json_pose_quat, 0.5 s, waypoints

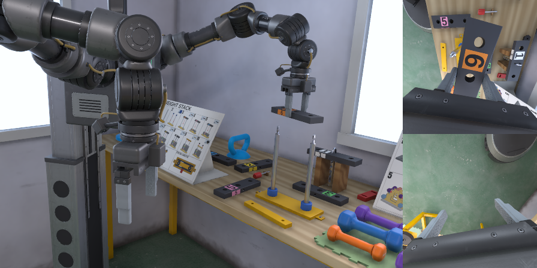R 355 -550 1014, 0 0 -100, 0 100 0, 110. L 631 151 1074, 0 0 -100, 76 65 0, 56. Base. Camera 604 -1134 1308, -22 94 -25, 97 24 3
{"right": {"position": [0.355, -0.550, 1.014], "rotation": [0.001, 0.000, -1.000, 0.000], "gripper": 0.110}, "left": {"position": [0.631, 0.151, 1.074], "rotation": [0.000, -0.418, -0.909, 0.001], "gripper": 0.056}, "base": [0.000, 0.000, 0.000]}

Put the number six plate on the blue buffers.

{"right": {"position": [0.354, -0.550, 1.015], "rotation": [0.000, 0.000, -1.000, 0.000]}, "left": {"position": [0.632, 0.094, 1.057], "rotation": [-0.004, -0.309, -0.951, 0.000], "gripper": 0.046}}
